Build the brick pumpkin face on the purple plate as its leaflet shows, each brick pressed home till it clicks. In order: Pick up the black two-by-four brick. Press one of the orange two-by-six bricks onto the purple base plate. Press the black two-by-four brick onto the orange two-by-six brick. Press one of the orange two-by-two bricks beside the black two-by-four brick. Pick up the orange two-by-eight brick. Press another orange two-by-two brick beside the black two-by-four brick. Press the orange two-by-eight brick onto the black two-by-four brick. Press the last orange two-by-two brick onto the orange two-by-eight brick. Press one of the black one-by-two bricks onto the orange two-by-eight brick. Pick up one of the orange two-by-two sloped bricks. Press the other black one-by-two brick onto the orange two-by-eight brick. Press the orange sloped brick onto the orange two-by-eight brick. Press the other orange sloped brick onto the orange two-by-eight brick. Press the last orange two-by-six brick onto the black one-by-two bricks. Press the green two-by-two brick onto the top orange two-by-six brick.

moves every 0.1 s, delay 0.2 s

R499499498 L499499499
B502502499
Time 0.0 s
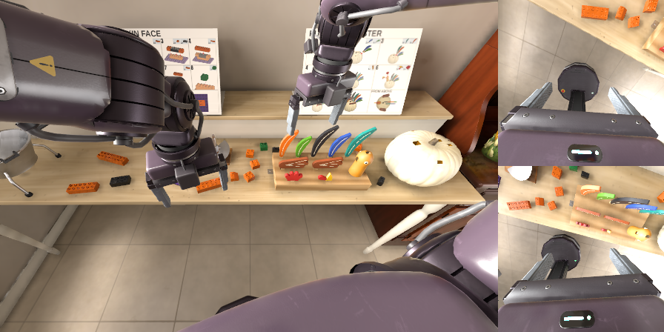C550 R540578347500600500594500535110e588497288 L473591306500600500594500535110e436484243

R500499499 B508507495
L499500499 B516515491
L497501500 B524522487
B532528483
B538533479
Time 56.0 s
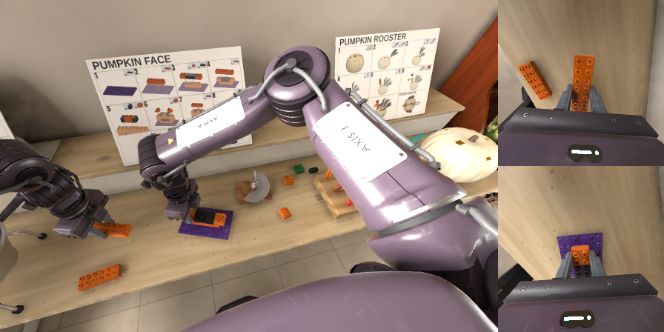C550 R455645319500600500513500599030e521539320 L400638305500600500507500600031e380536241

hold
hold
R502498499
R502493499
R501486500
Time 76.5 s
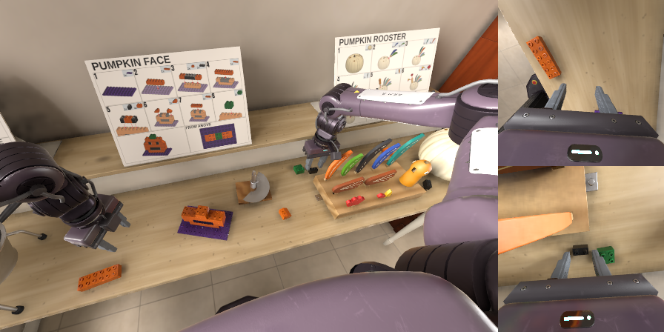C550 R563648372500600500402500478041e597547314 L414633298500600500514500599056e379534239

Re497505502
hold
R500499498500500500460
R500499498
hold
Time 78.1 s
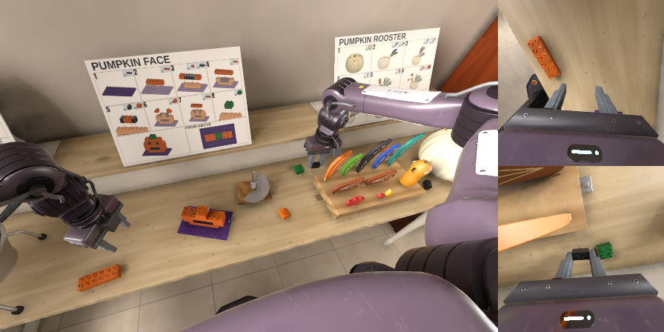C550 R563639372500600500400500491030e600545311 L414633298500600500514500599056e379534239

R475468483499518500500e493477501
R469476479499518500500e492484503
R466484476500518500500e492490504
R465488476500517500500e488487506
R463490475499517500500e485488508
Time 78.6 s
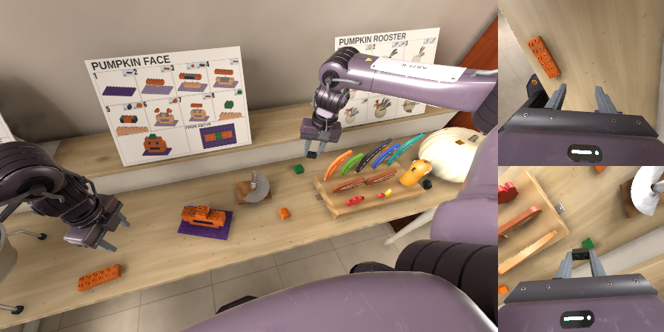C550 R551622364500600500403500525030e599537310 L414633298500600500514500599056e379534239

R463491475499518500500e483487508
R463492475500518500500e483485507
R463491475500518501500e481487508
R463491474500518501500e478485508
R464491475500518500500e475485508
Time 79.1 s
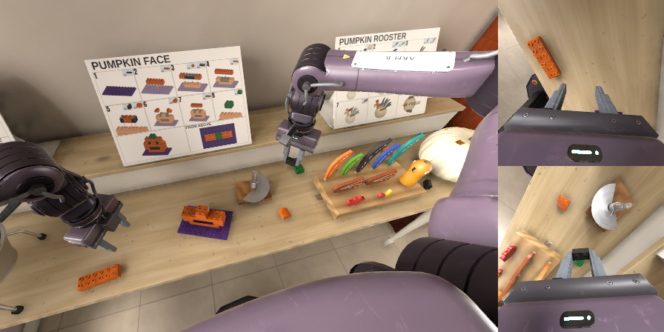C550 R531617350501600500417500556030e591529314 L414633298500600500514500599056e379534239

R464492475500518500500e474489509
R463491475500518501500e472486507
R463491475499518501500e470485506
R464491475500518500500
R464492475500519500500e468490505
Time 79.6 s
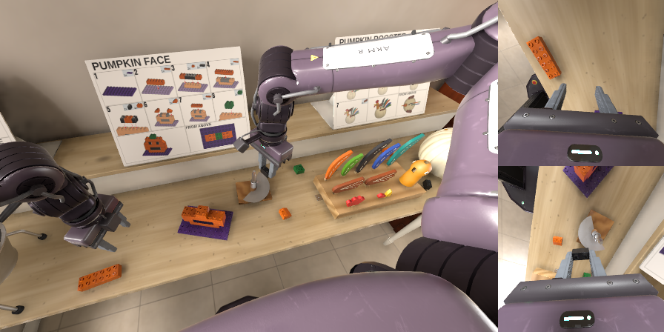C550 R510612337500600501441500580030e577521317 L414633298500600500514500599056e379534239

R464492476500518500500e466487502
R464493476500518501500e466491502
R464499476500518501500e466499504
R466507477499518500500e464506506
R470519482499518500500e465513508
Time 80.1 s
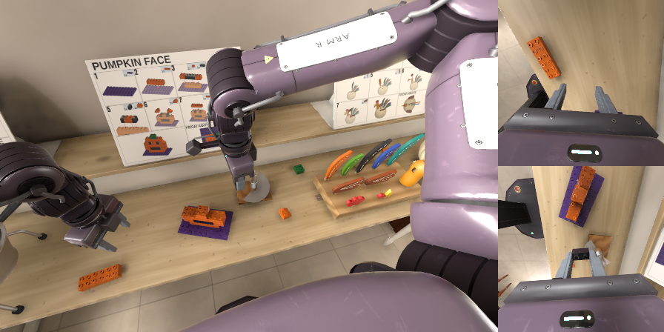C550 R490608324500600501472499596030e559516319 L414633298500600500514500599056e379534239

R475530488500518501500e470519509
R484537494501517501500
R492537498501516501500
R496531499500511501500
R498524500500506500500
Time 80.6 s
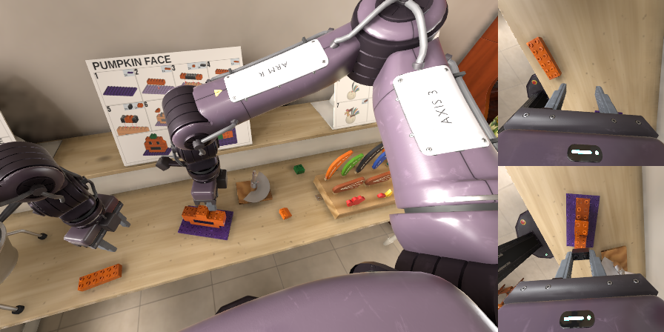C550 R476623317501600500505500600030e544526323 L414633298500600500514500599056e379534239

R499515500
R499509499
hold
hold
hold
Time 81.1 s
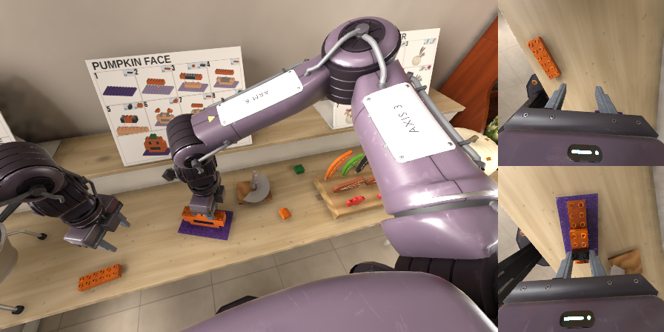C550 R474633317501600500514500599030e540532325 L414633298500600500514500599056e379534239

hold
hold
R503500500
hold
hold
R501499499
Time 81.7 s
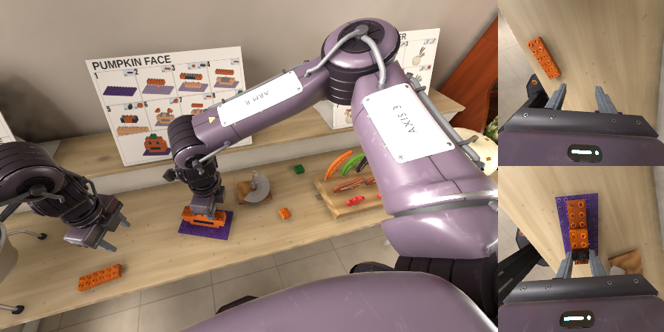C550 R475633317501600500514500599030e541532325 L414633298500600500514500599056e379534239

hold
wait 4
R499500500
R498500500
R498501499
R499501499
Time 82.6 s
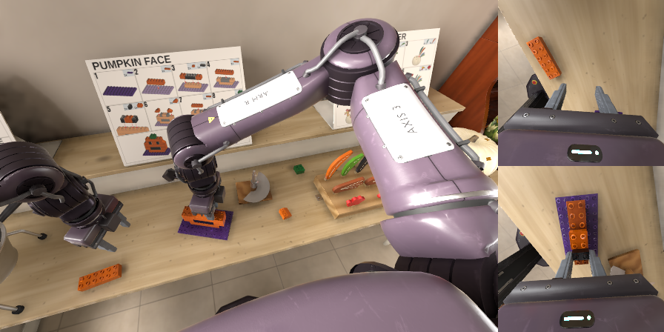C550 R474633317501600500514500599030e540532325 L414633298500600500514500599056e379534239

R500501499
R501502499
R501503499
R501503500
R501503500
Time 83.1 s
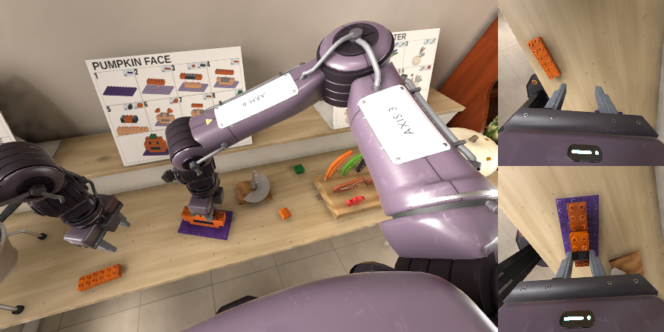C550 R473635317501600500514500599030e539533325 L414633298500600500514500599056e379534239

R501505500
R501506500
R501505500e498501500
Re498500500
hold
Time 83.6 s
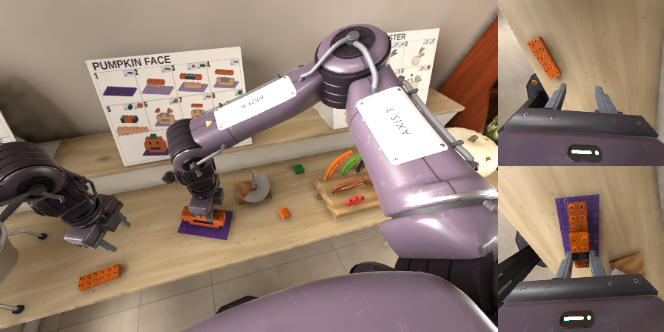C550 R473635317500600500514500599030e539533325 L414633298500600500514500599056e379534240

hold
hold
R501503500
R501501500500500500526
R501500500
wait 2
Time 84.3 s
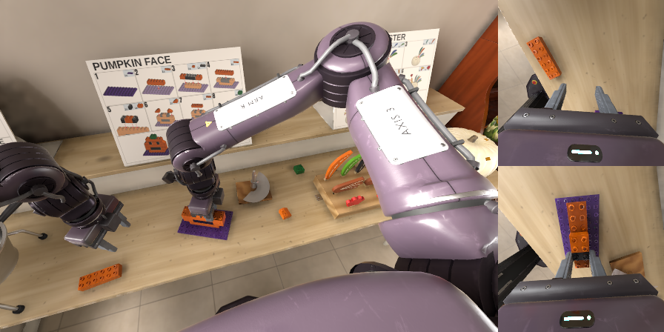C550 R473635317501600500513500599030e539533325 L414634298500600500514500599056e379534240

hold
hold
R502498499
R502494499
R502487499 L502499500500500500509
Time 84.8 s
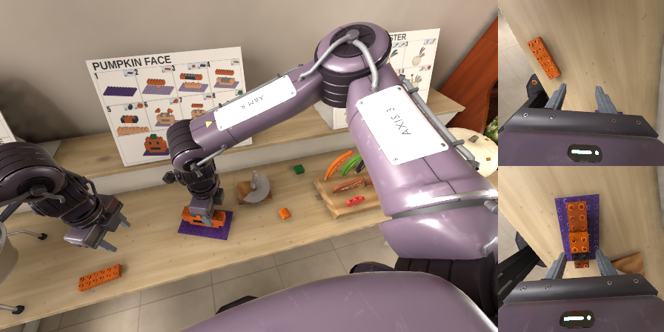C550 R473636317501600500513500599056e539533325 L414633298500600500514500599056e379534239

R507476499500498501500 L504495503500499500500
R515468499500495500500 L508490508500496500500
R527467500500492500500e529479495 L515482516500493500500
R538470500500489500518e539480493 L521474523500490500500
R542471499500488500500e544483492 L525469527500488500500
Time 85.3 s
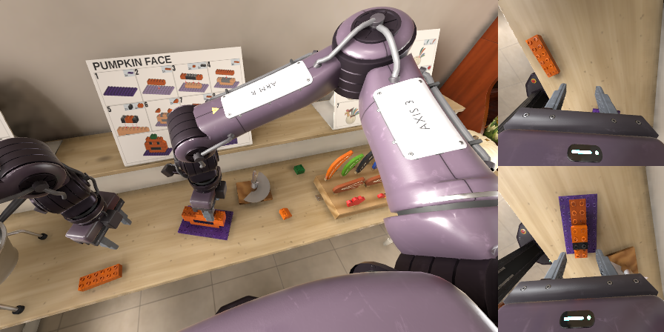C550 R478624317500600500508500600056e549525323 L416631301501600500509500600060e382532243

R543472499500489500500e544486489 L526466529500487500500
R542472499500489500500e544487485 L526465531500487500500e528477528
R541473499499489499500e542482479 L526466531500487500500e535470527
R536477499499491499500e534485479 L527465531500487500500e536473524
R528481498500493500500e527493484 L526466529500487500500e536478521
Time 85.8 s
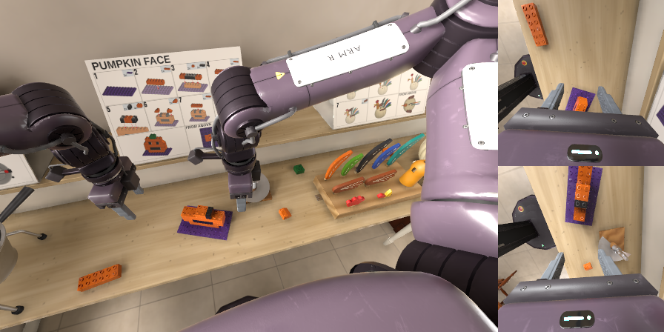C550 R500608317499600501486499599074e574515315 L429613317501600500486500599065e394520257

R519487499500495499500e518496488 L522471526500489500500e533481518
R512492499500497499500e509495491 L517477521500491500500e528488514
R505496499e504497496 L511483515501493500500
R501498499e500499500 L507489508501496500500
Re498499501 L503495503
